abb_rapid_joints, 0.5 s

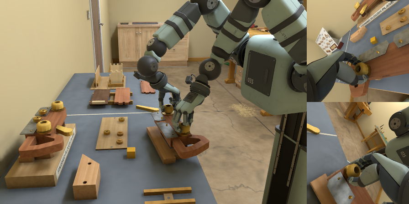R joints 138 -15 4 95 -21 -77 -166, 403 -126 969, 0 0 -100, -96 -29 0, 34, tips 12 16 104, 20 63 105, 6 61 105, -9 34 54. L joints 145 -14 55 124 57 -7 63, 400 31 968, 0 0 -100, -89 -46 0, 34, tips 13 -16 104, 20 -63 105, 5 -63 105, -8 -34 54. Torso joints 725. Base. Camera 675 746 1357, -22 -90 -37, -97 24 0
T_ROB_R: MoveAbsJ [137.5,-15.3,4.4,94.9,-21.3,-77.1,-166.3], vmax, fine, tool0;
T_ROB_R: g_MoveTo 33.5;
T_ROB_R: Set_thumb [12.4,16.0,104.3];
T_ROB_R: Set_index [19.9,62.8,105.1];
T_ROB_R: Set_middle [5.5,61.4,105.1];
T_ROB_R: Set_ring [-8.7,34.0,54.2];
T_ROB_L: MoveAbsJ [145.3,-14.1,54.7,124.2,57.4,-7.4,62.6], vmax, fine, tool0;
T_ROB_L: g_MoveTo 34.4;
T_ROB_L: Set_thumb [12.7,-15.8,104.1];
T_ROB_L: Set_index [19.6,-62.7,105.2];
T_ROB_L: Set_middle [5.2,-62.9,104.6];
T_ROB_L: Set_ring [-8.5,-33.6,54.2];
Set_torso [725.0];
Set_base [0.0,0.0,0.0];

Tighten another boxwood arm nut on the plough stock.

T_ROB_R: MoveAbsJ [135.2,3.6,13.4,97.0,-13.3,-72.3,-140.9], vmax, fine, tool0;
T_ROB_R: g_MoveTo 17.0;
T_ROB_R: Set_thumb [13.3,33.6,100.2];
T_ROB_R: Set_index [19.0,52.7,103.1];
T_ROB_R: Set_middle [5.3,53.1,102.8];
T_ROB_R: Set_ring [-8.7,34.0,51.0];
T_ROB_L: MoveAbsJ [144.2,-0.9,50.5,133.8,45.4,14.1,28.4], vmax, fine, tool0;
T_ROB_L: g_MoveTo 18.6;
T_ROB_L: Set_thumb [13.6,-33.2,101.1];
T_ROB_L: Set_index [19.0,-54.4,104.1];
T_ROB_L: Set_middle [5.3,-54.5,103.4];
T_ROB_L: Set_ring [-8.5,-33.6,50.4];
Set_base [0.0,-0.1,0.0];
